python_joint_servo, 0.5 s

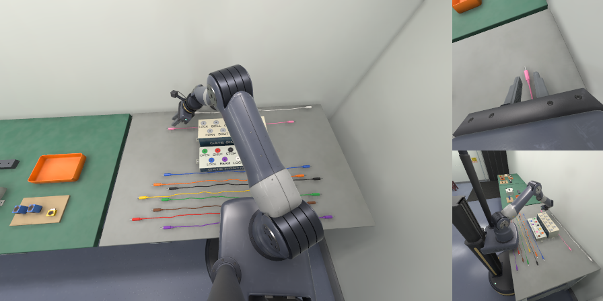R joints -28 69 57 57 50 75, 558 432 59, -6 69 -72, 99 10 1, 27. Torso joints 531. Base. Camera 8 157 740, 49 1 -87, 3 -100 0
arm.servo_j([-0.497, 1.204, 1.003, 0.992, 0.865, 1.311])
arm.gripper.move(0.027)
torso.move(0.531)
base.move(0.000, 0.000, 0.000)

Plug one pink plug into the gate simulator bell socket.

arm.servo_j([-0.517, 1.251, 0.981, 1.026, 0.842, 1.289])
arm.gripper.move(0.021)
